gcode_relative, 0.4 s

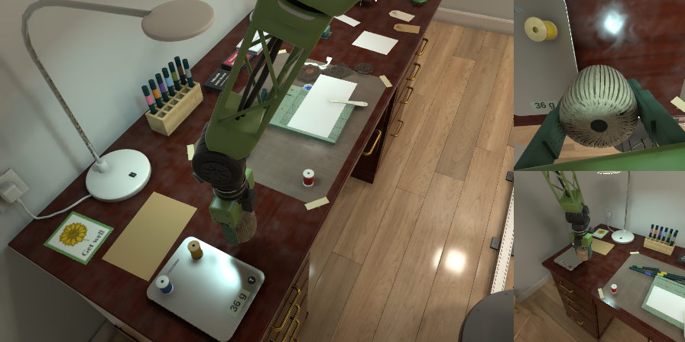R 873 132 100, -1 0 -100, 0 -100 0, 71. Base. Camera 636 506 817, 27 -57 -77, -94 -34 -8

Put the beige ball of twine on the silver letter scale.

G91 G1 X33.1 Y84.3 Z4.4 A0.0 B0.0 C0.0 S61.5
